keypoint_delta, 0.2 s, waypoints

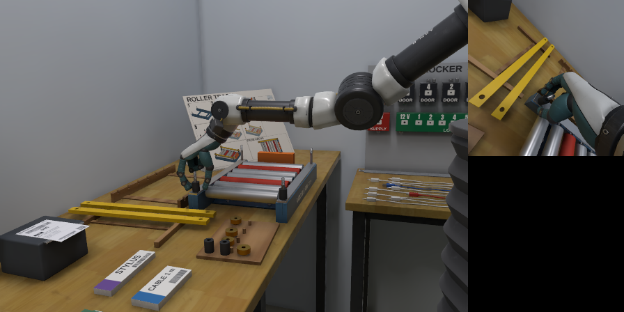R -109 308 1022, 0 100 0, -98 0 21, 29, tips 15 25 124, 24 70 126, 6 69 125, -10 42 59, -22 41 54. Base. Camera 380, -1 22 97, 100 4 0

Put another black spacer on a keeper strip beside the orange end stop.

R500500500504499498495499500t500499500i500499500m500500500r500499504l501499503 B500500500
